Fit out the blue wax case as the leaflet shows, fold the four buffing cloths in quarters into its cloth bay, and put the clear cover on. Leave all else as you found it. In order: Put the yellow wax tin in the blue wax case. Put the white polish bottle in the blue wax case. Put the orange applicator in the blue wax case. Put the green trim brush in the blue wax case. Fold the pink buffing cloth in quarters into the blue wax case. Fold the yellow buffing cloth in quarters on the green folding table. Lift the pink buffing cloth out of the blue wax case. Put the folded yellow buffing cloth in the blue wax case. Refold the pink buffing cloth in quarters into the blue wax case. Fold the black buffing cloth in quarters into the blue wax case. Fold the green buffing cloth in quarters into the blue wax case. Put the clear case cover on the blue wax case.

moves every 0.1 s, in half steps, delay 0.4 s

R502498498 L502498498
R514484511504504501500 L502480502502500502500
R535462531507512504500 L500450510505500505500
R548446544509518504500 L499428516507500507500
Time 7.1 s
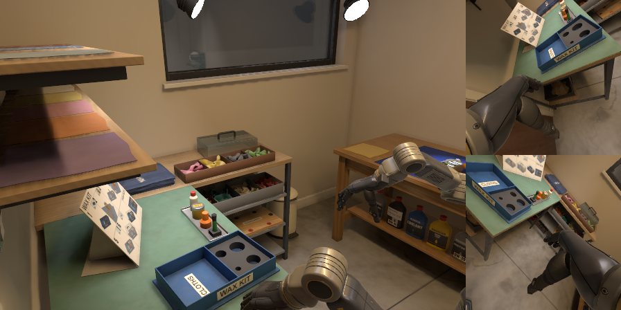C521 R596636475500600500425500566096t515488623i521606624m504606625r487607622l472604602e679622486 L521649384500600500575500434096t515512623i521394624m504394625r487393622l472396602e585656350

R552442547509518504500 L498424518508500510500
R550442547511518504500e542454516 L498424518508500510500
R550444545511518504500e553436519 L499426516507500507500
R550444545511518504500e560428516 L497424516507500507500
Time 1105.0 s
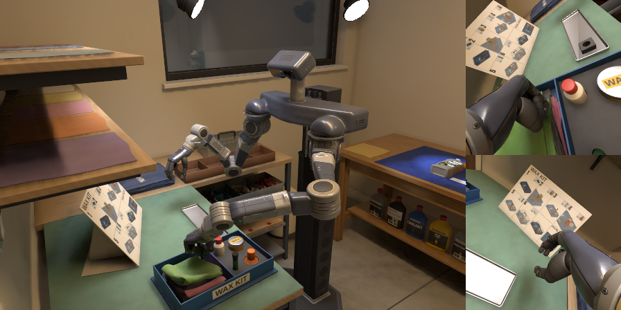C521 R432652585492597479418481445031t515524624i523569625m506570626r490541566l478539559e494666646 L470678479500600500577500437000t521456580i517453624m506456575r490460566l478461559e564614460

L494500511
L494500509
L495500507
L496498507
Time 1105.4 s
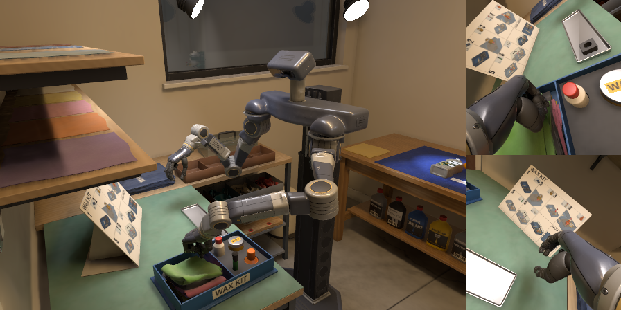C521 R432652585492597479418481445031t515524624i523569625m506570626r490541566l478539559e494666646 L469678481500600500577500437000t521456580i517453624m506456575r490460566l478461559e563615460

L496498507
hold
hold
hold
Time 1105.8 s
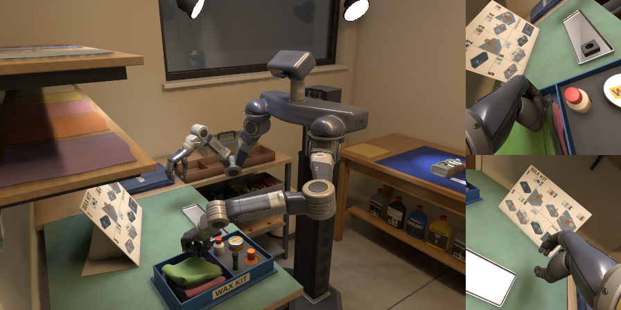C521 R432652585492597479418481445031t515524624i523569625m506570626r490541566l478539559e494666646 L467679482500600500577500437000t521456580i517453624m506456575r490460566l478461559e561615461

L504492501
L506486499
L509484494
L513486488
L515492485e511492496
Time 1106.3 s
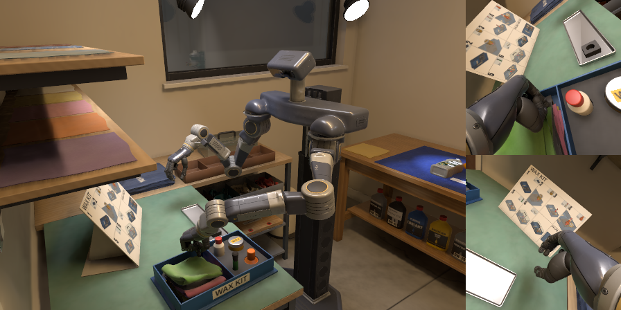C521 R432652585492597479418481445031t515524624i523569625m506570626r490541566l478539559e494666646 L467678483500600500577500437000t521456580i517453624m506456575r490460566l478461559e561615461

L515500485
L510508490
L507514495
L504516499
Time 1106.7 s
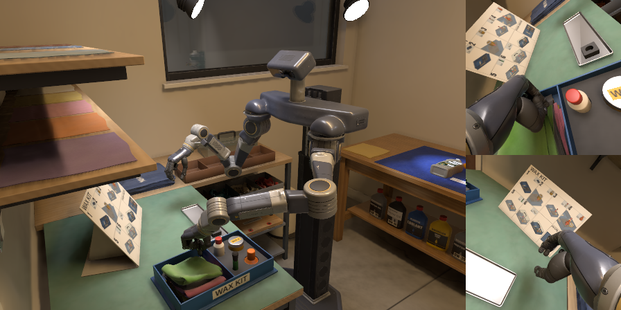C521 R432652585492597479418481445031t515524624i523569625m506570626r490541566l478539559e494666646 L469675480500600500577500437000t521456580i517453624m506456575r490460566l478461559e563613460

L502514500
L500508502
L500504502
L499502504
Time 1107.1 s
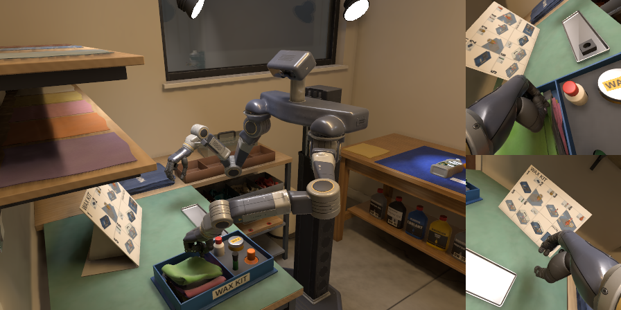C521 R432652585492597479418481445031t515524624i523569625m506570626r490541566l478539559e494666646 L470678479500600500577500437000t521456580i517453624m506456575r490460566l478461559e565615460

L496500507
L496500509i500498501
L496500509
L496500509
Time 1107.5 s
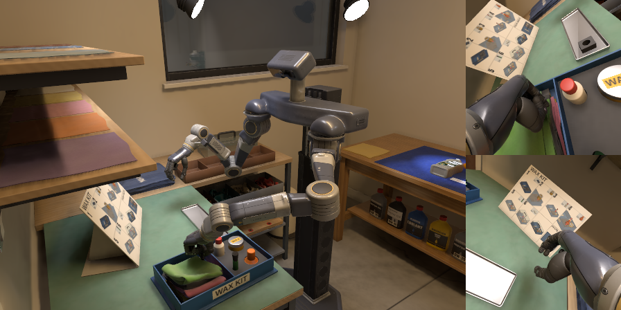C521 R432652585492597479418481445031t515524624i523569625m506570626r490541566l478539559e494666646 L470680479500600500577500437000t521456580i517453624m506456575r490460566l478461559e564616460

L495500507
L495498507
L496498507
hold
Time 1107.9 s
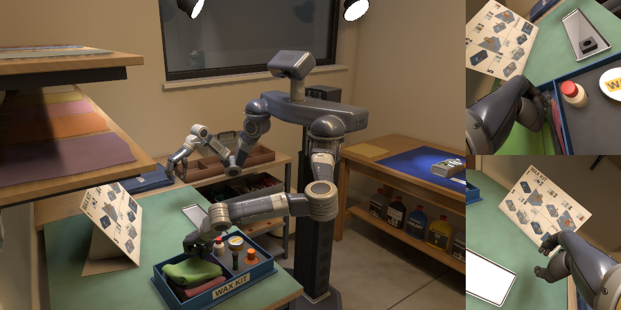C521 R432652585492597479418481445031t515524624i523569625m506570626r490541566l478539559e494666646 L469680481500600500577500437000t521456580i517452625m506456575r490460566l478461559e563616460

hold
hold
L502490500
L504482499
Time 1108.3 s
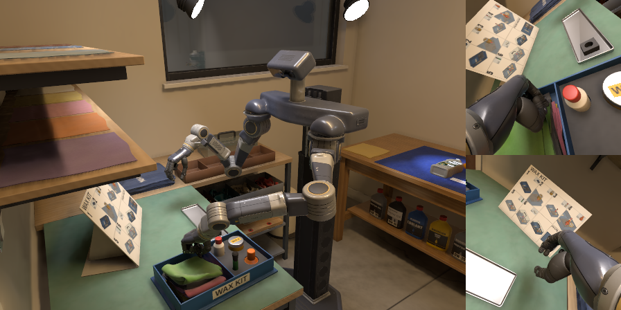C521 R432652585492597479418481445031t515524624i523569625m506570626r490541566l478539559e494666646 L467680482500600500577500437000t521456580i517452625m506456575r490460566l478461559e562616461

L509480494e509484496
L513486488
L511494488
L508504491
L507512493
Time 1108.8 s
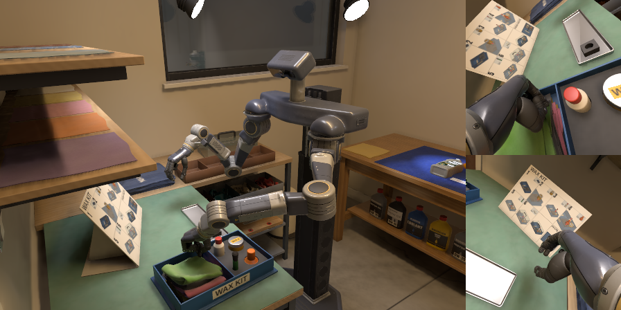C521 R432652585492597479418481445031t515524624i523569625m506570626r490541566l478539559e494666646 L468678482500600500577500437000t521456580i517452625m506456575r490460566l478461559e563614460

L505516497
L502514498
L502510500
L502506502i500501500
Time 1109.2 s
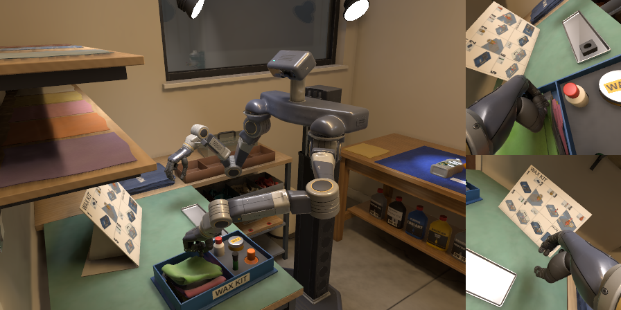C521 R432652585492597479418481445031t515524624i523569625m506570626r490541566l478539559e494666646 L470678479500600500577500437000t521456580i517452625m506456575r490460566l478461559e564614460

L499504504
L497502505
L496500507i499499500
L496500507
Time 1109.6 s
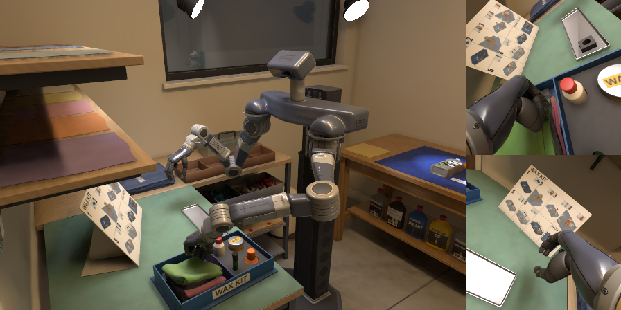C521 R432652585492597479418481445031t515524624i523569625m506570626r490541566l478539559e494666646 L470680479500600500577500437000t521456580i517452625m506456575r490460566l478461559e564616460

L495500507
L495500507
L495498507
L496500507i499497501
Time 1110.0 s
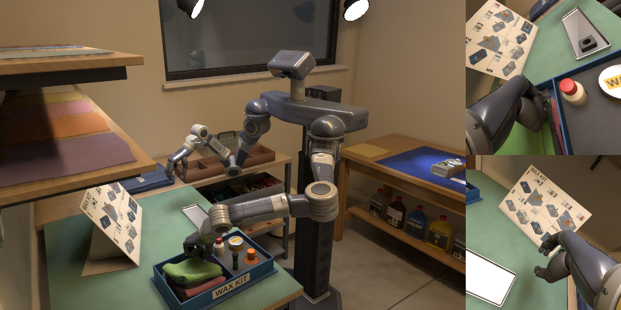C521 R432652585492597479418481445031t515524624i523569625m506570626r490541566l478539559e494666646 L469681480500600500577500437000t521456580i518455624m506456575r490460566l478461559e563616460

L496500507
Li499496501
L500498502i499496501
Li499496501
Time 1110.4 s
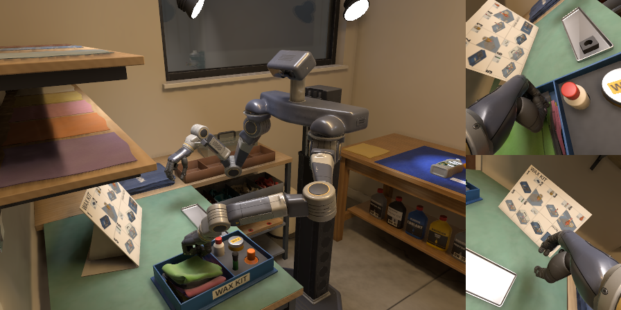C521 R432652585492597479418481445031t515524624i523569625m506570626r490541566l478539559e494666646 L468681481500600500577500437000t521456580i518454624m506456575r490460566l478461559e562616461

hold
L502498500i499495501
L502494500
L502488500i499495502
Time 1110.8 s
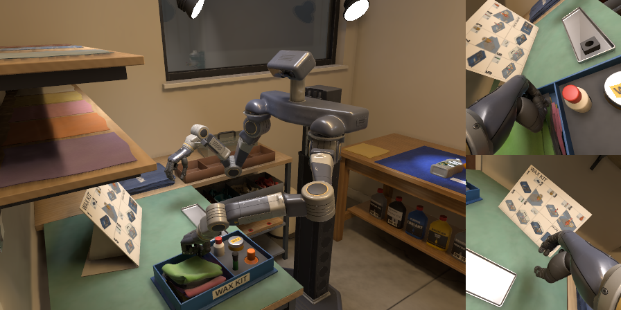C521 R432652585492597479418481445031t515524624i523569625m506570626r490541566l478539559e494666646 L467681482500600500577500437000t521456580i517453624m506456575r490460566l478461559e561617461

L502482500i499497501e500486498
L502476502i500499500e498482498
L502468502i500502499e498482498
L504460501e503480496
L504452499i500502500e503476496
L506446499i500502499e503472496
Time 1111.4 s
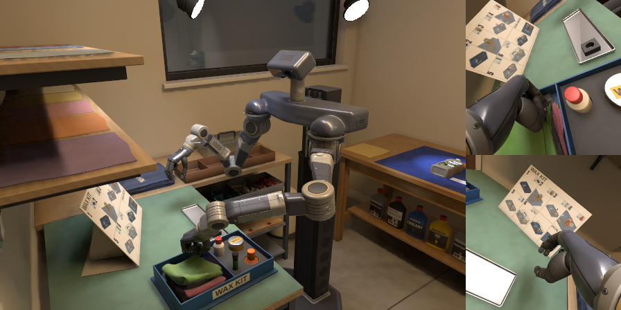C521 R432652585492597479418481445031t515524624i523569625m506570626r490541566l478539559e494666646 L467678482500600500577500437000t521456580i517450625m506456575r490460566l478461559e561614461

L510440500i500502500e507468495
L513442498i500500501e509472496
L510462500i500501500e509484498
Li500499500e500496500
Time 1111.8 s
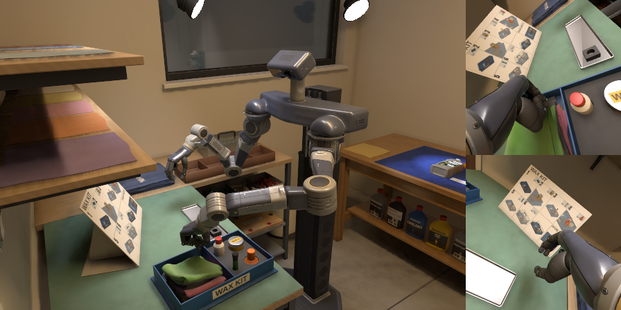C521 R432652585492597479418481445031t515524624i523569625m506570626r490541566l478539559e495665646 L467669482500600500577500437000t521456580i517452624m506456575r490460566l478461559e562608460

hold
hold
Rt501501500i501501500 Li500498501
Rt515506500i501510501m500505501r500500501 Li500498501
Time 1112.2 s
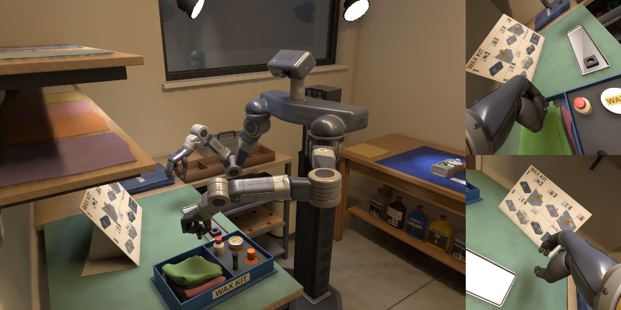C521 R432652585492597479418481445031t515524624i523569625m506570626r490541566l478539559e495665646 L469660482500600500577500437000t521456580i517454624m506456575r490460566l478461559e564604459

Rt540525492i503536497m500526504r500498515l501499506
Rt550545477i503560482m500558495r497523547l497508530
Rt536559461i502558474m498571479r492574548l487542544
Rt502560455i500537476r493604513l479576523
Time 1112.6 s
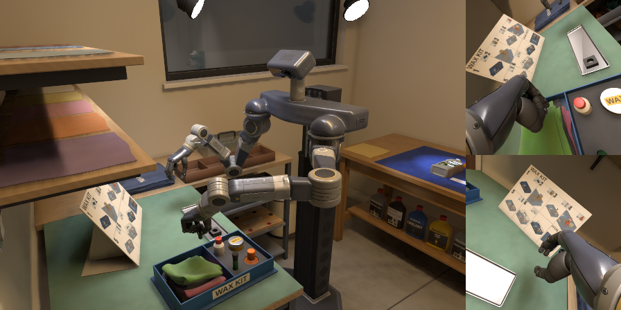C521 R432652585492597479418481445031t518525625i524572626m506571626r490541566l478539559e495666646 L469660482500600500577500437000t521456580i518453624m506456575r490460566l478461559e564604459

Rt487539469m498527481l483570499
Rt489515490i500504496m500504496r500529486l493536488
Rt495500503i501497503m500490508r500502498l499509493
Rt496491511i502490509m500446521r501476515l500495504
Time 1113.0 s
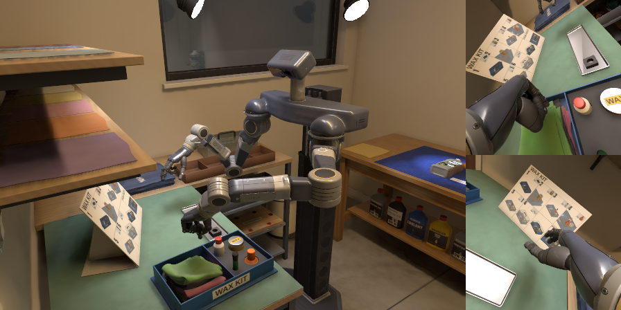C521 R432652585492597479418481445044t572575596i527633607m505636617r485584621l470560601e495666646 L469660482500600500577500437000t521456580i518453624m506456575r490460566l478461559e564604459

Rt488486515i502478517m500403496r505424509l508459512
Rt478481515i502475517m501407455r507402471l517426490
Rt476486509i501481512m503446442r505429444l518433460
Rt481493502r503473450l515467451
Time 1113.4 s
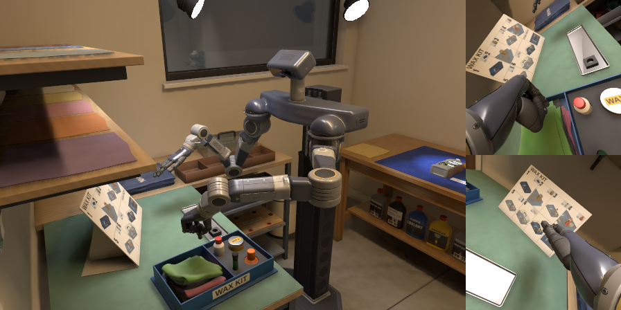C521 R432652585492597479418481445025t559600578i527639601m504642612r483637605l459615592e495666646 L469660482500600500577500437000t521456580i518453624m506456575r490460566l478461559e564604459

Rt487494500i500495502l506495472
Rt491494499m500500494r500500494l500500493
R502498498t498493496m500501495r500501495l500500497 L502498498
R506496491500494500500t500491500 L509494494
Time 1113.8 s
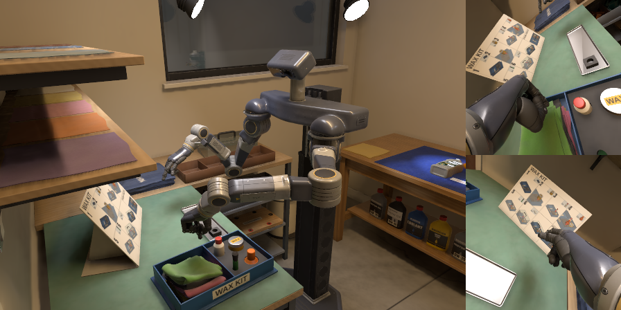C521 R432652585492597479418481445000t543585595i529613620m506540574r490537573l477538573e495666646 L469660482500600500577500437000t521456580i518453624m506456575r490460566l478461559e564604459

R510496482502486500500t499496500l500500498 L519490487
R514494470506478501500t499497500 L526486481
R516492458508472502500 L531484476
R517490454508470502500 L536482472e532490494
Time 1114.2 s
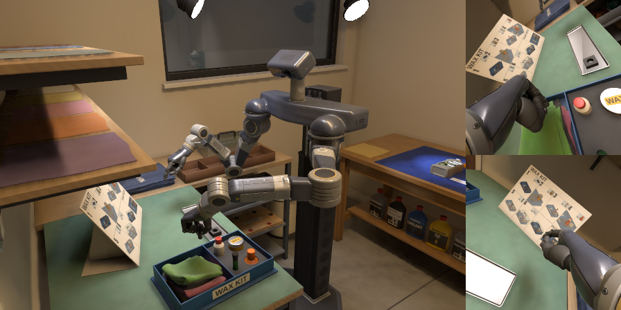C521 R433652584492597479419481444000t534581594i529610621m506540564r490537559l478537555e494665646 L470659481500600500577500437000t521456580i518453624m506456575r490460566l478461559e565604459

R517492456508468502500 L538482471500502500500e534488494
R516492458508470502500 L540482471
R517490456508472502500 L538480473
R517490456508470502500 L538482471
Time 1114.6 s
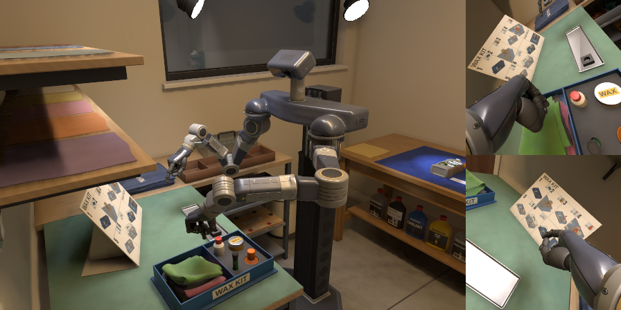C521 R436651576495598483432484429000t533578594i529610621m506540564r490537559l478537555e487661646 L476656476500600500577500437000t521456580i518453624m506456575r490460566l478461559e571603457

R517492456508470500500 L539484469
R517492456508470500500 L541486469500502500500e529496498
R517492454506470501500 L541488469e529494500
R516494452506470501500 L541492467e527498499
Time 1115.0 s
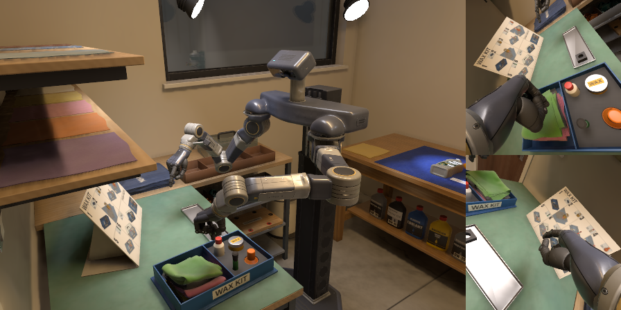C521 R439649567497599489450489414000t533578594i529610621m506540564r490537559l478537555e478656644 L484653469500600500577500436000t521456580i518453624m506456575r490460566l478461559e579602457

R514498450508470502500 L541496467500502500500
R510502441508472502500 L540498465
R505508432506472501500e462468454 L540500465
R504512429506472499500 L539500467500502498500e520500502
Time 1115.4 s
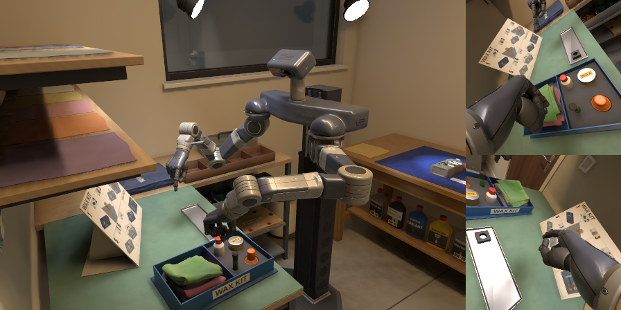C521 R442648558499600493468493405000t533578594i529610621m506540564r490537559l478537555e470649638 L492650463500600500576500435000t521456580i518453624m506456575r490460566l478461559e586601457

R501512431506474501500 L539500467e518496502
R501510431506474501500 L539500467500502500500e518498502
R503512431506474501500 L541502467
R503512431506474501500 L539504467
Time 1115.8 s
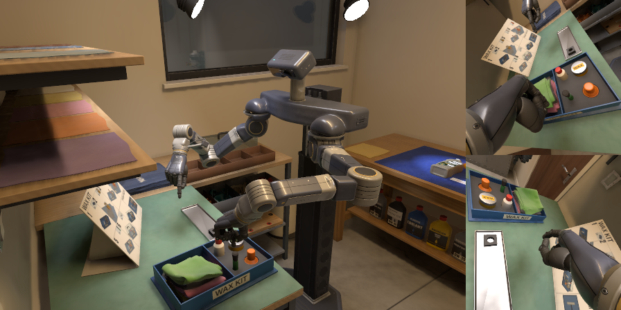C521 R444649544499600500490499401000t533578594i529610621m506540564r490537559l478537555e462642629 L500650455500600500576500434000t521456580i518453624m506456575r490460566l478461559e592603457

R501512431506474501500 L537506469500502500500
R501512431506474501500 L537508467
R502512429506474501500 L537508467e508502502
R501512431505474503500 L535512468e506498501
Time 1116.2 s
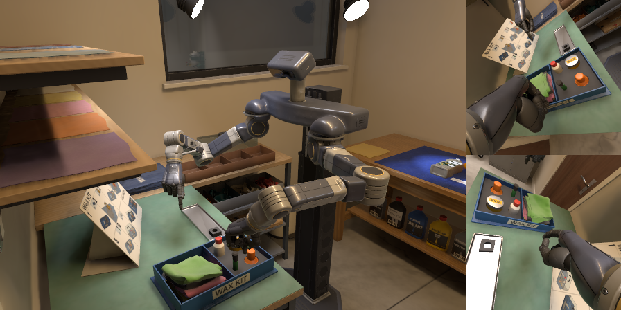C521 R444652529498600505510505401000t533578594i529610621m506540564r490537559l478537555e458636615 L509651447500600500575501434000t521456580i518453624m506456575r490460566l478461559e597603458

R503514433505474503500 L533516468
R504520438506474501500 L533518468
R508528440506476501500 L531516467
R512544451 L529516469
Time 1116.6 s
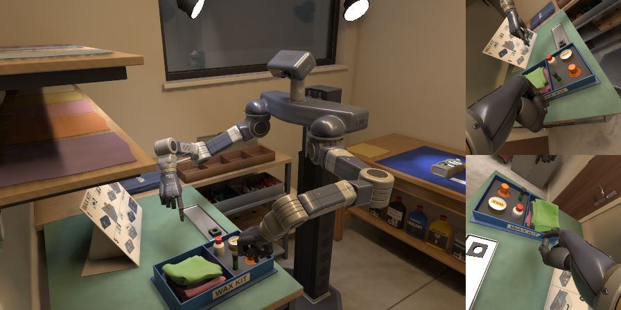C521 R444655513497599510530511405000t533578594i529610621m506540564r490537559l478537555e458628598 L516653440499600501574501433000t521456580i518453624m506456575r490460566l478461559e599604459

R513554466 L527514475
R510548482 L522510482
R508534491 L515506487
R505516497 L507502493
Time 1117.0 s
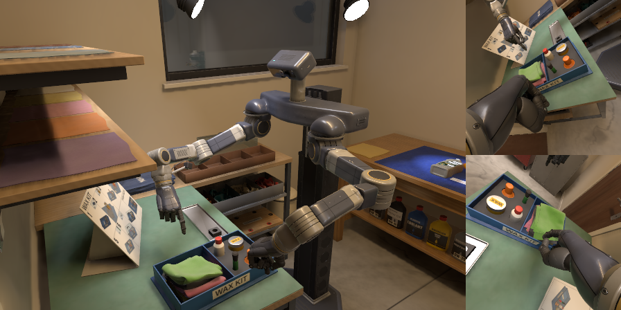C521 R445661499494599514546516413000t533578594i529610621m506540564r490537559l478537555e463621581 L523657432499600501574501433000t521456580i518453624m506456575r490460566l478461559e600607459

L504500499
hold
hold
R501498504500498500500
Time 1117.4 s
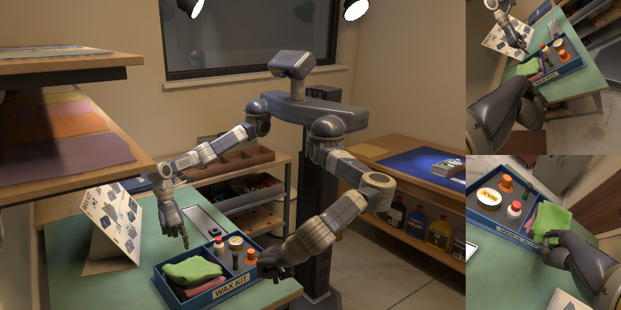C521 R447670495493599514546516413000t533578594i529610621m506540564r490537559l478537555e466624579 L527660427499600501574501433000t521456580i518453624m506456575r490460566l478461559e600608459

hold
L499498504
L499498506
hold
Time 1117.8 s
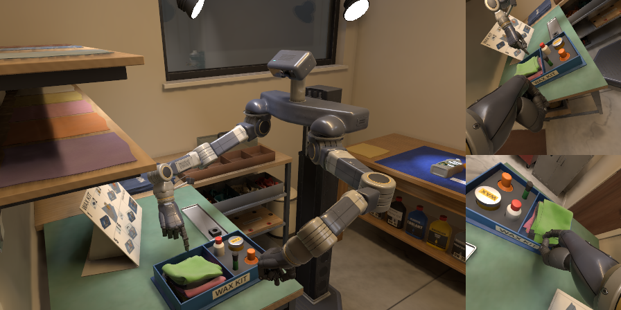C521 R447670494493599514547516413000t533578594i529610621m506540564r490537559l478537555e466624578 L528660427500600501574501433000t521456580i518453624m506456575r490460566l478461559e600608459

hold
hold
Rt497494507
Rt497490511
